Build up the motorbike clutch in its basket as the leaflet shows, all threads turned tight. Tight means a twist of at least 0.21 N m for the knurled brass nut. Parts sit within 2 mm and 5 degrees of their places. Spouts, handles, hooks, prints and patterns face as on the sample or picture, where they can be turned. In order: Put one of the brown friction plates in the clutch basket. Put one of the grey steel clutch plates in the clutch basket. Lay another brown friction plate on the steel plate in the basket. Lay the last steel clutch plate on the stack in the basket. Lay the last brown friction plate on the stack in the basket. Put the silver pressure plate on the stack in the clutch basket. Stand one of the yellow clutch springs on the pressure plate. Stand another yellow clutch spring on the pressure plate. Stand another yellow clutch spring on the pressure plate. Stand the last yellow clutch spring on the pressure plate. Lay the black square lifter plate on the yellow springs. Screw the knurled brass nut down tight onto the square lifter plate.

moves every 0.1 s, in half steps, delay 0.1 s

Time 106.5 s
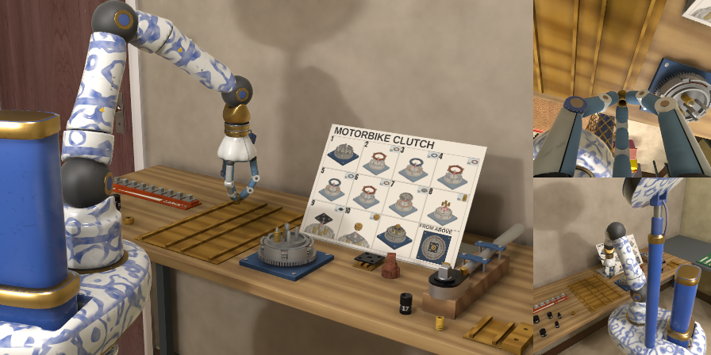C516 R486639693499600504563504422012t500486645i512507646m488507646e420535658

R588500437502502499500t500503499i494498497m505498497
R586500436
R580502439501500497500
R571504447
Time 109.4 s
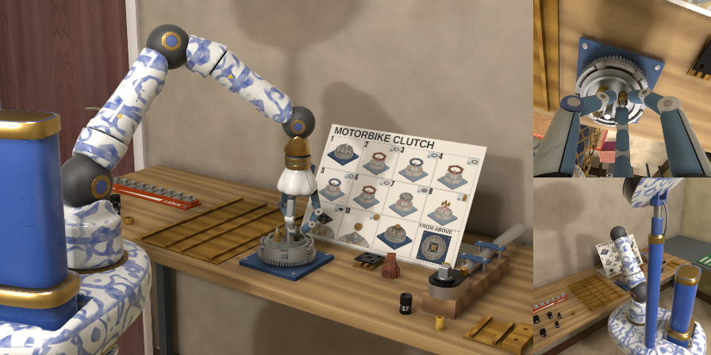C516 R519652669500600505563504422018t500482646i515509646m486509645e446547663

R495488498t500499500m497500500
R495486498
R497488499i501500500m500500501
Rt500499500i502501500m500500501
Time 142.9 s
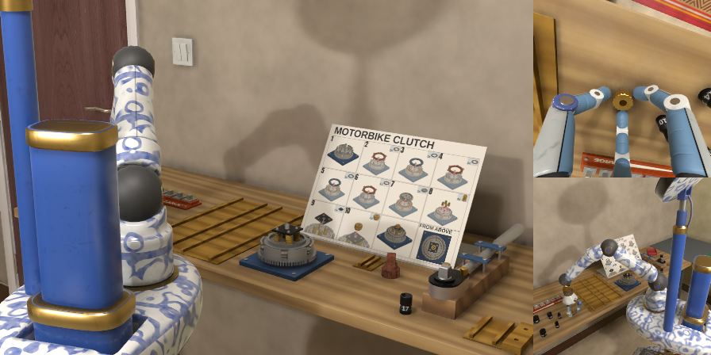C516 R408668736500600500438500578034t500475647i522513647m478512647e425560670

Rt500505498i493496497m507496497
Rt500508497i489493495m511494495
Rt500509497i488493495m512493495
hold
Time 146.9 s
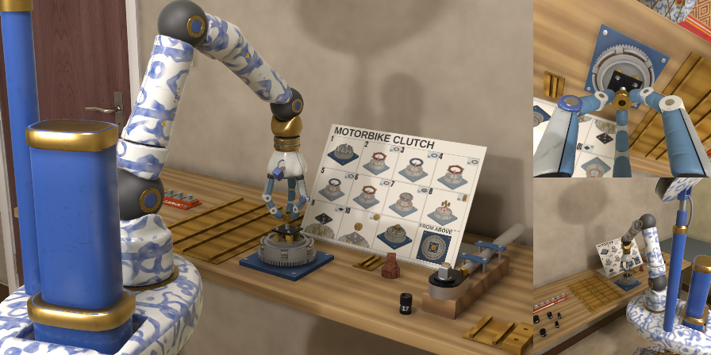C516 R514642669502600499428502569023t500480646i517510646m483510646e458532624

R495510498
R495514498
R497514497
R497512499
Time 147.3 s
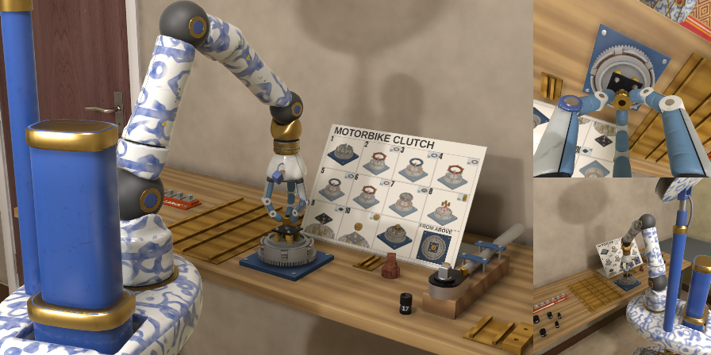C516 R513645669502600499428502569023t500480646i517509646m483510645e459533625

R497510499
R496508500
Ri487495494m511493495
hold
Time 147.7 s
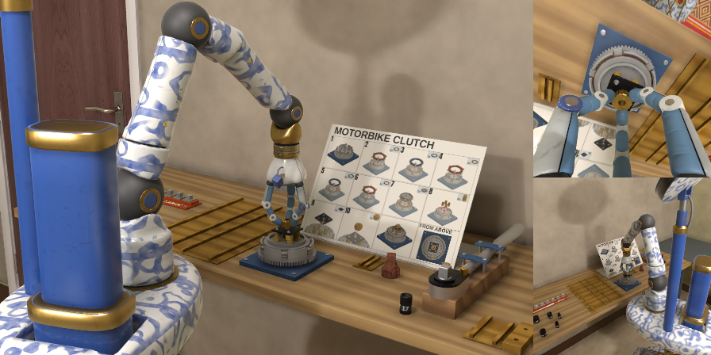C516 R513646669502600499428502569023t500480646i517509646m483509645e459533626

hold
R497502499502534499500
R497502499502568499500
R497502499502586499500
R497502499502596499500
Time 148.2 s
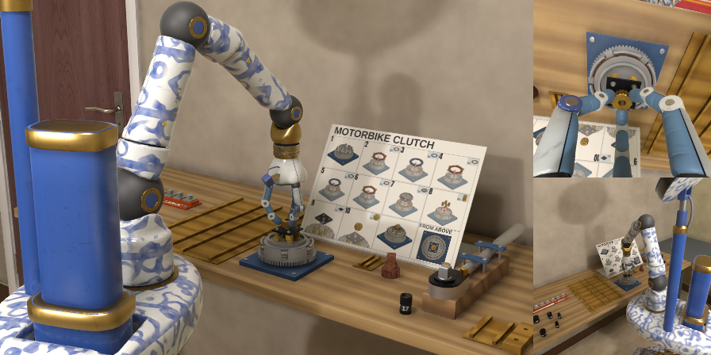C516 R513646668502600500455501589023t500480646i517509646m483510646e459533626

R496502500502600499500
R496502502500602500500
R498502501500602500500
R497502499502602499500
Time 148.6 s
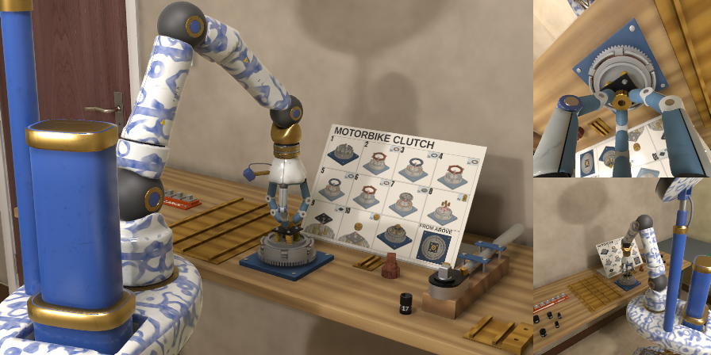C516 R513646669501600499529500596023t500480646i517509646m483509646e457533629

R497502499502602499500
R497502499502602499500
R496502500502602499500
R496502500502602499500
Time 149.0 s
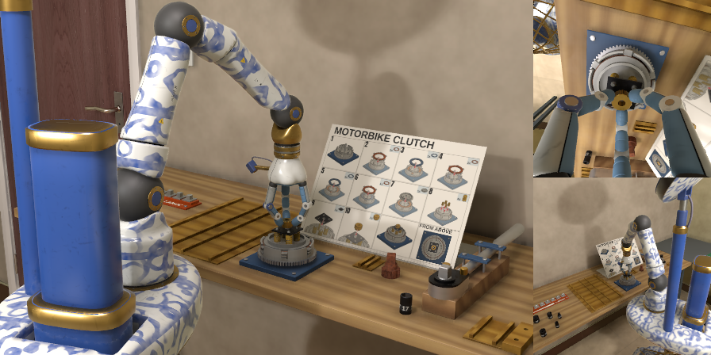C516 R513646668501600500592499539023t500480646i517510646m483509646e455534632

R496502500502602499500
R497502499499602498500e498512534
R497502499500602500500
R496502502502602499500
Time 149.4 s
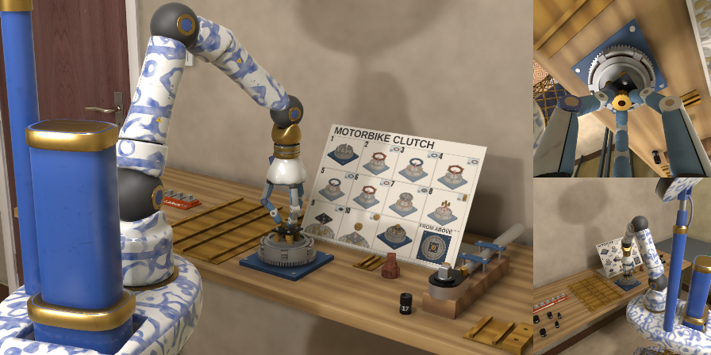C516 R513646668501600499596498472023t500480646i516510646m483509646e453534634

R497502499502602499500i489494494m513493493
R497502499501602497500
R496502500501602497500
R496502500502602499500
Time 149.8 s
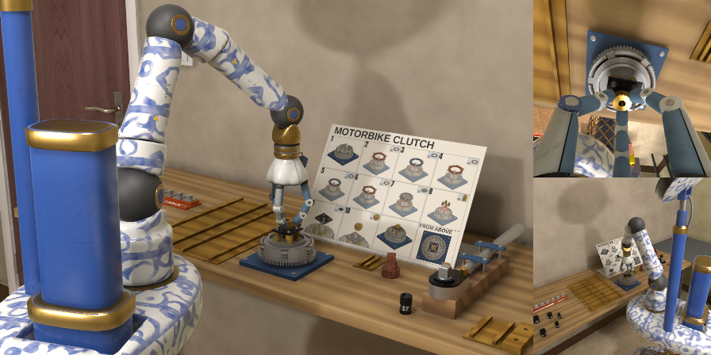C516 R513646668502600500549499413023t500481645i517510646m483510646e450535638

R498502501500602500500
R498502501500602500500
R497502499502602499500
R497502499501600497500e491526548
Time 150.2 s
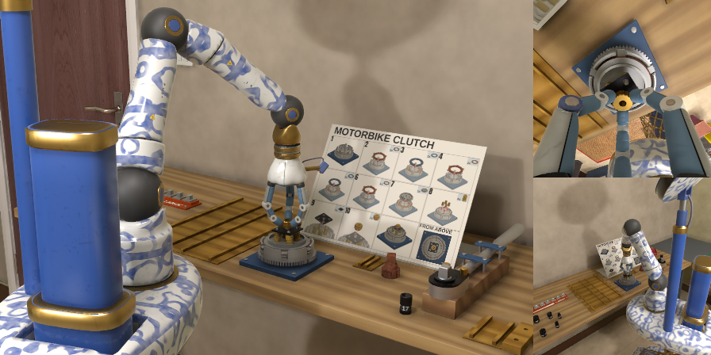C516 R513646669501600500464500407023t500481645i517510646m484511646e445538645

R497502499499590498500
R497502499500576500500
R497502499500546500500i486493494m511491494
hold
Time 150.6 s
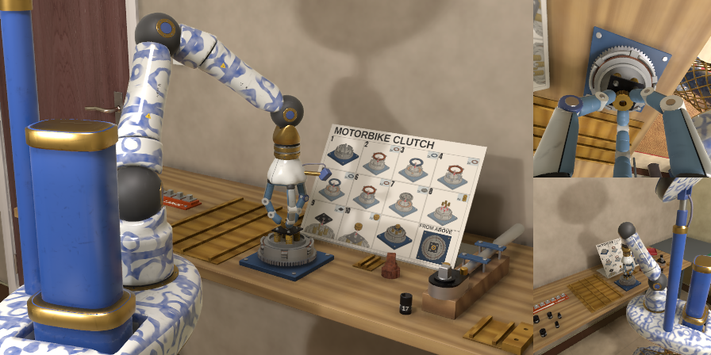C516 R514646669501600500422501437023t500481645i518510646m484511645e442540650

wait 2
Rt500504498i493497497m506495497
Rt500501500i500499500m501500500
Rt500499500i501500500m499500500
Rt500498500i501501500m499501500
Rt500498500i501501500m498501500
Rt500497500i502501500m498501500
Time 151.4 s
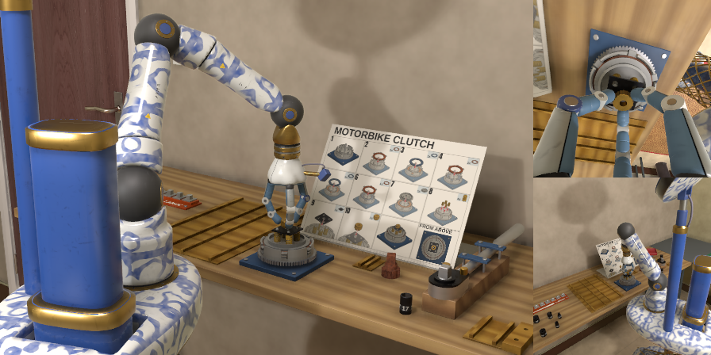C516 R514646669502600499421501439026t500480645i520511646m482512646e442541651

Rm498501500
hold
Rt500498500i501501500m498500500
Rt500498501i501501500m498500501
R497500497500482500500t500498501i501501500m498500501
R495500498500450500500t500498501m498500501
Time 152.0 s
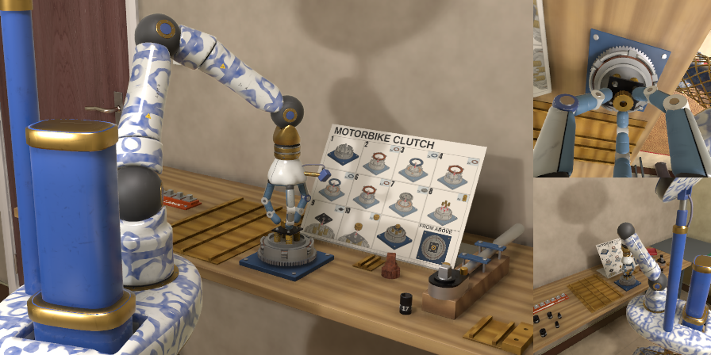C516 R514646669501600499421501439033t500476646i522513646m479513646e442541651

R496500500500420500500
R497500499500402500500
R497498499500396500500
R495498498500394500500
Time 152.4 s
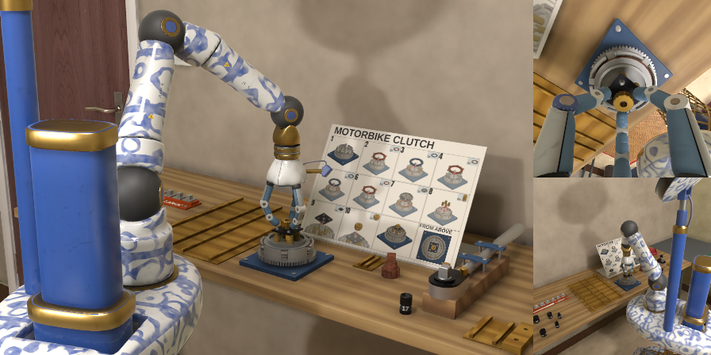C516 R514647669501600499474500404035t500474647i522513646m478513647e446538644

R495500498500392500500
R497500497500392500500
R497500497500394500500
R497500497499394498500
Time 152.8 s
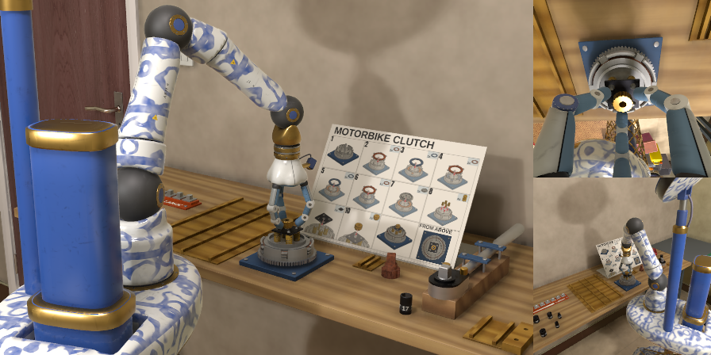C516 R514646669501600500553499415036t500474647i522513646m478513647e450535638

R497500499499392498500
R497500499498392501500
R497500499498394501500
R495500498498394501500
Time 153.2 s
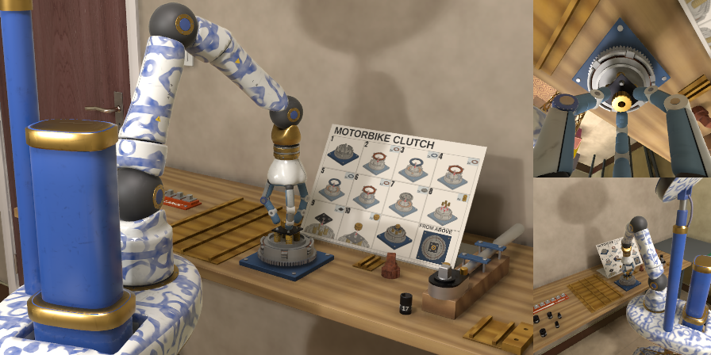C516 R514646669502600499598498481036t500474647i522513646m478513647e453534634

R495500498498394501500
R497500499500394500500
R497500499500392500500
R497500497498392501500
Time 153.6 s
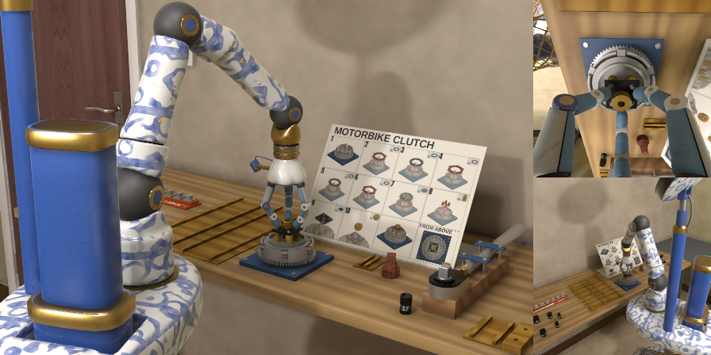C516 R514646669502600500587499550036t500474647i522513646m478513647e455534632

R497500497498392501500
R497500499498392501500
R497500499498394501500
R497502499498394501500
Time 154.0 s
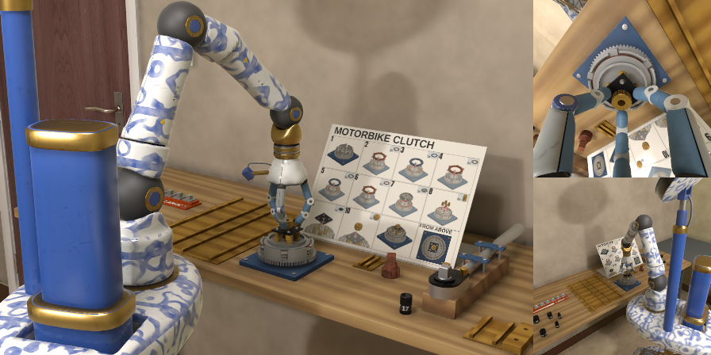C516 R514646669502600500523500597036t500474647i522513646m478513647e457533629

R496502500498392501500
R497500497500392500500
R497500497500394500500
R497500497498394501500
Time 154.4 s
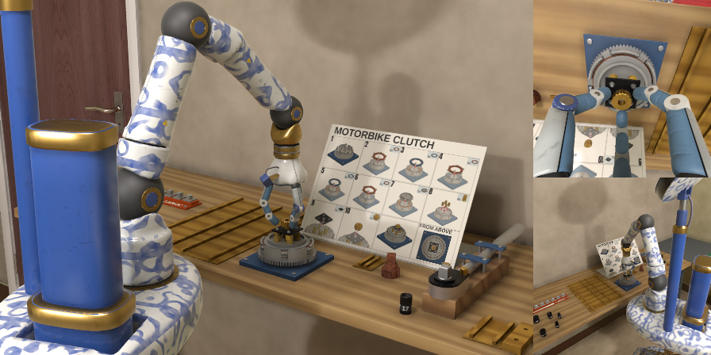C516 R514646669502600500436501577036t500474647i522513646m478513647e459533626

R497502499498392501500
R497502499498392501500
R497500499498398501500t500505500i496497500m505497500
R496500500500410500500i491495500
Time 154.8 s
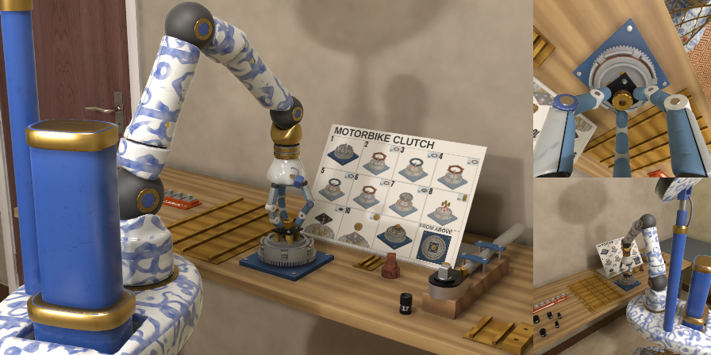C516 R514646669501600499400501506035t500474647i522513646m478513647e462533624

R497502497500436500500t500505500i495497501m505497500
R497500497500470500500t500505500i501500500m505497500
R497500499500512500500t500501500i498498499m502499499
R497502499502552499500t500505498i492494496m507497496
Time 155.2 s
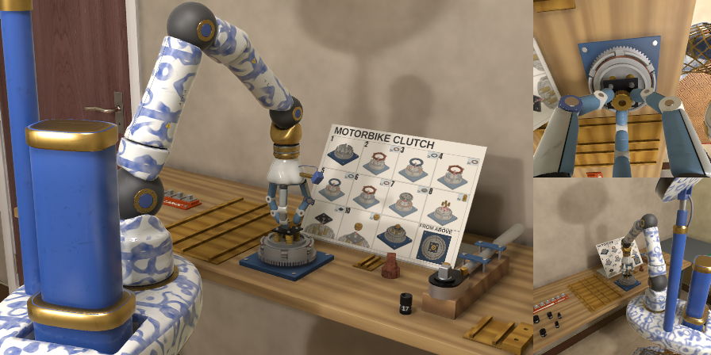C516 R513646669501600499405501470026t500479647i519512647m482510648e462533623

R497502499502580499500t500508496i486492494m511494494
R497500499502596499500t500508496i486493494m511493494
R497500499502604499500t500509496i485494493m512492494
R497500499501606497500t500510495i484493492m513491493
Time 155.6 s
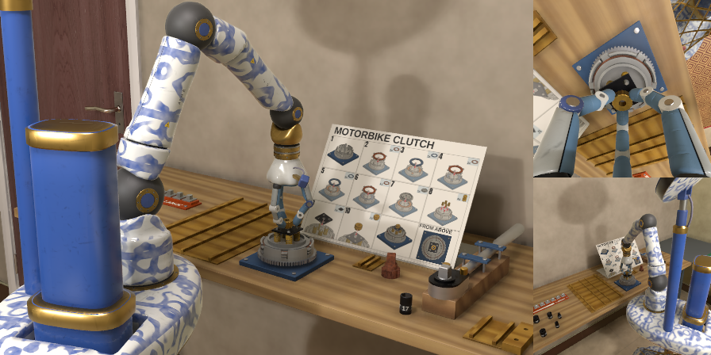C516 R513646669501600500402501522023t500480646i518509647m484510646e461533624

R497500499501606497500
R496500500502606499500
R497500499502608499500t500510496i484494493
R497500499502608499500
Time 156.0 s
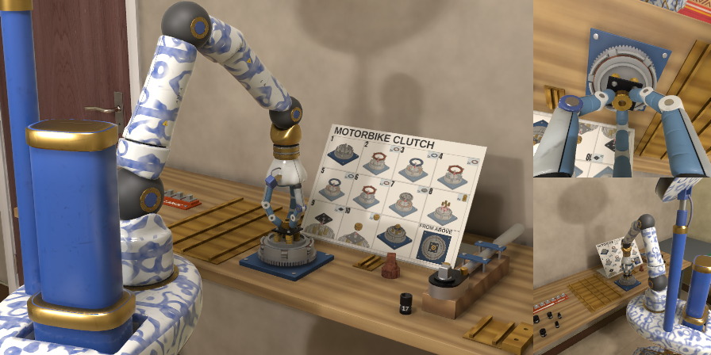C516 R513646668502600500457501590023t500480646i517509646m484509646e459533627

R497500499502606499500
R497500499502606499500
R496500500502606499500
R496500500502608499500
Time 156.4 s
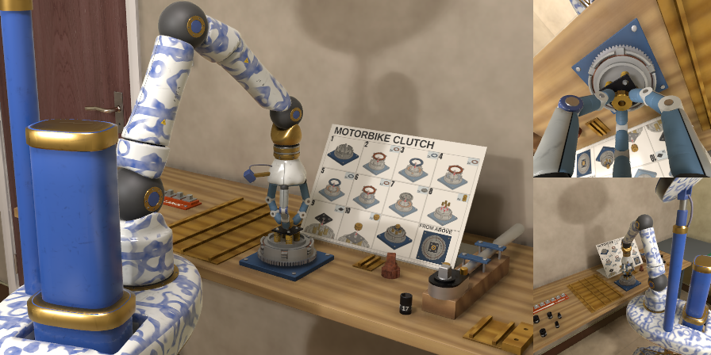C516 R513646668502600500536500593023t500480646i517509646m483509646e457533629

R497500499502608499500
R497500499500606500500
R496500500502606499500
R497500499502606499500e497512532
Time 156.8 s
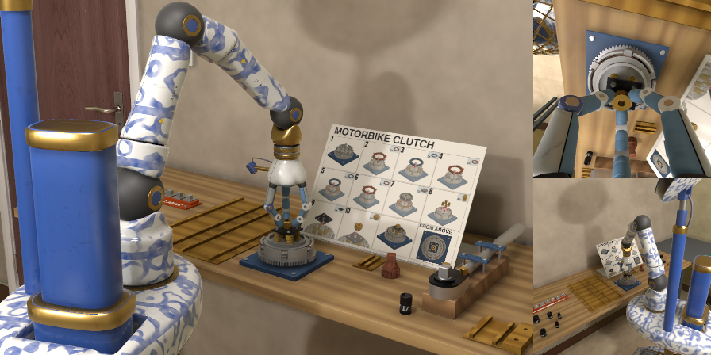C516 R514647668501600499593499538023t500480646i516510646m483509646e455534632

R497500499502608499500
R496500502499608498500
R496500500499606498500
R496500500502606499500
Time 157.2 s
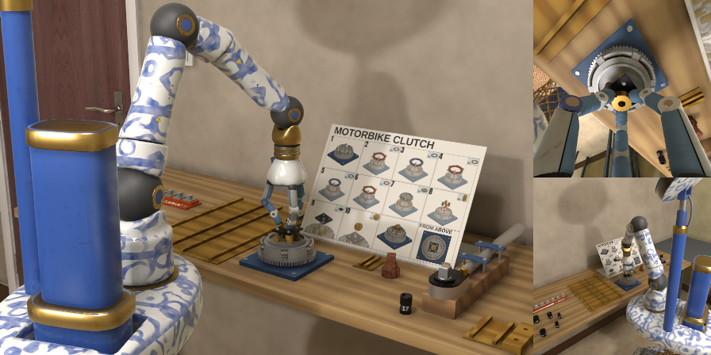C516 R514647669501600499591498458023t500480646i516510646m482509647e451535637

R497500499502606499500
R497500499502606499500
R496500500501608497500
R496500500499606498500
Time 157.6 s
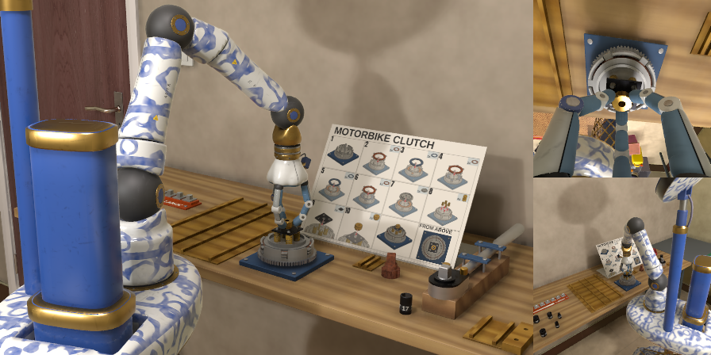C516 R514647669501600500541499409023t500481646i516511647m482510647e449536640

R496500500500606500500
R496502500502608499500
R497500499502600499500
R496500500500590500500
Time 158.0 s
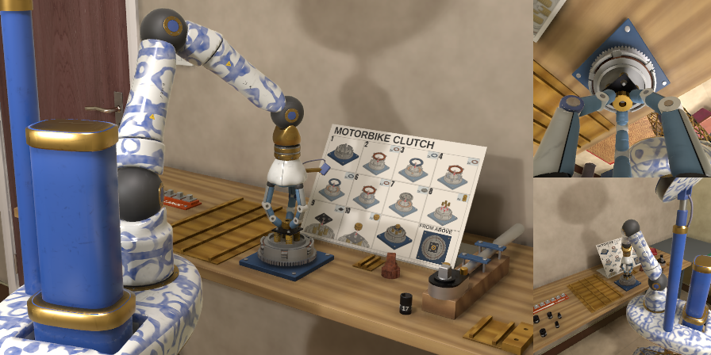C516 R514647669502600500462500407023t500481646i516511647m483510647e445538646

R496500500500564500500
R496500500500528500500
R496500500500506500500
hold
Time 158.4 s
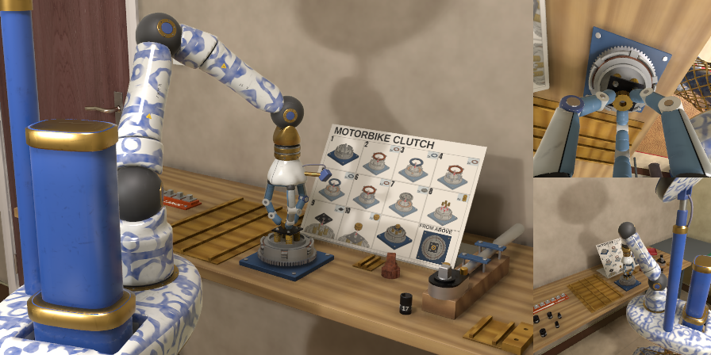C516 R514647668501600499424501435023t500481646i517511647m483510647e442541650

Ri484494493
Rt500504498i492497497m507495497
Rt500501500i500499500m501500500
Rt500499500i501500500m499500500
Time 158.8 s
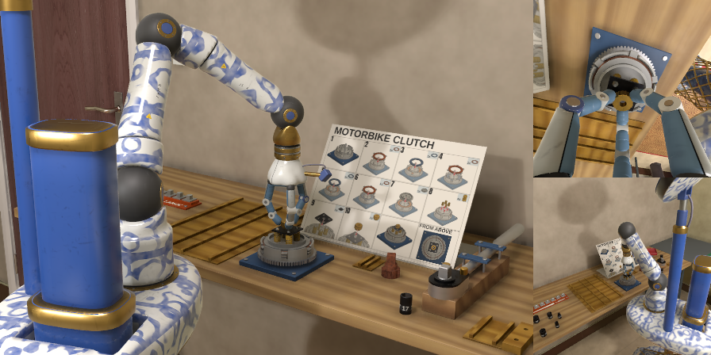C516 R514646669501600499424501435024t500481646i518511647m483511647e442541650

Rt500498500i501501500m498501500
Rt500498499i501501499
Rt500497500i501501500m498501500
Rt500495500i504502499m496502499
Rm496502500
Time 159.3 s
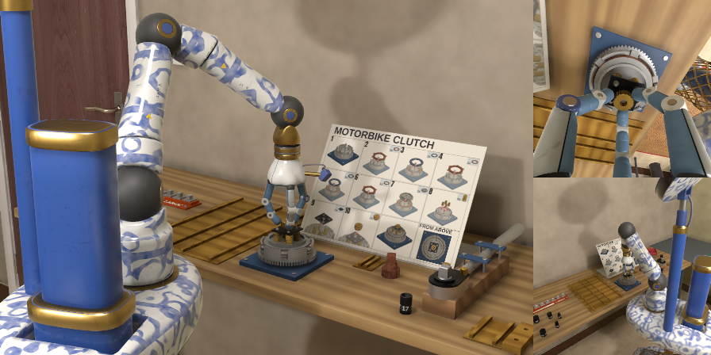C516 R513647669501600500424501435030t500478646i520513647m481512647e442540650

Ri502501499m497501500
Ri501500500
R497500497499482498500
R497500497499450498500
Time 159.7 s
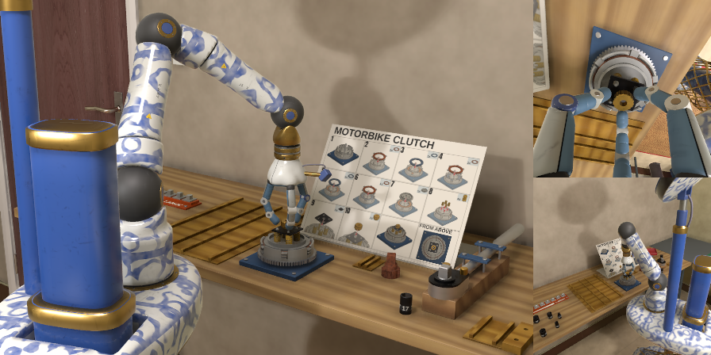C516 R513647669501600499425501434036t500474646i523514646m477513647e442540650

R497500497500424500500
R497500499500406500500
R497500499500398500500
R497500497500396500500
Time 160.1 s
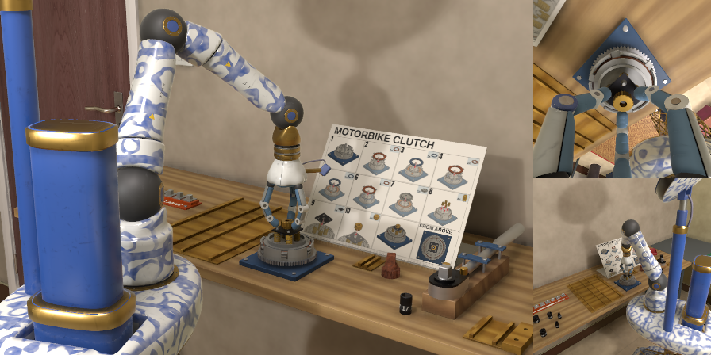C516 R514647669502600500477500403036t500474646i523514647m477513647e445538645

R497498497500394500500
R497500497498394501500
R497500499499396498500
R496500500500396500500
